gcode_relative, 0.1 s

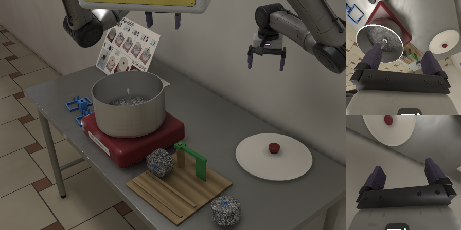R 372 -271 336, 0 0 -100, 0 100 0, 94. L 450 109 430, 0 0 -100, 0 -100 0, 94. Base. Camera -946 -323 987, 80 24 -55, 26 -97 -4

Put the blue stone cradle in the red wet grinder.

M100 (base) -0.4 -0.7 -0.1
